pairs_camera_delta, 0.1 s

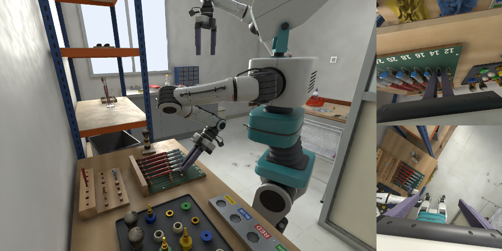R 94 -386 995, 2 94 34, 62 -28 73, 128. L -20 193 864, -61 79 -6, 46 29 -84, 12. Base. Camera 1316, -2 -94 -34

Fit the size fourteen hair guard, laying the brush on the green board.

R: position x=+0 y=+0 z=+0 | L: position x=-1 y=+3 z=+1 rotation rx=+0.0 ry=+0.0 rz=-0.1 grip=-12 | base forward=+0 left=+0 turn_left=+0.0
